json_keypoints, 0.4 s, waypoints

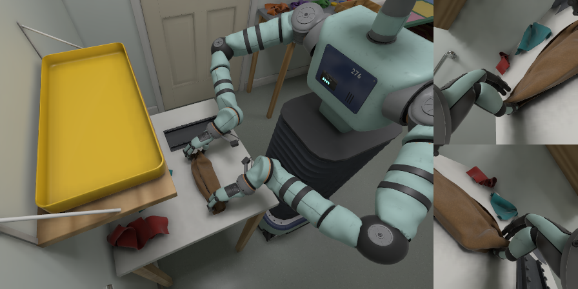R 547 -104 21, 29 0 -96, 96 0 29, 29, tips 13 18 104, 18 61 106, 3 59 105. L 546 103 25, 28 0 -96, -96 -1 -28, 29, tips 13 -18 105, 18 -59 106, 3 -60 105. Base. Camera 673 336 709, -26 -53 -80, -91 40 3
{"right": {"points": [512.4, -103.9, 135.6, 523.6, -103.6, 13.6, 570.7, -103.5, 27.9], "thumb": [12.5, 18.4, 104.4], "index": [17.8, 60.8, 105.7], "middle": [3.2, 59.5, 104.8]}, "left": {"points": [511.7, 102.7, 140.0, 522.3, 102.8, 18.0, 569.1, 103.1, 31.8], "thumb": [12.6, -18.0, 104.6], "index": [17.7, -59.1, 105.7], "middle": [3.1, -59.7, 105.2]}, "base": [0.0, 0.0, 0.000]}

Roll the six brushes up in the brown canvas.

{"right": {"points": [526.4, -103.9, 136.7, 523.1, -103.0, 14.1, 573.3, -103.0, 23.3], "thumb": [12.6, 17.0, 104.5], "index": [17.8, 61.0, 105.5], "middle": [3.4, 61.5, 105.0]}, "left": {"points": [525.2, 102.5, 144.1, 522.0, 103.1, 21.5, 571.2, 102.9, 30.4], "thumb": [12.3, -17.4, 105.0], "index": [17.9, -60.8, 105.4], "middle": [3.0, -61.3, 105.1]}}
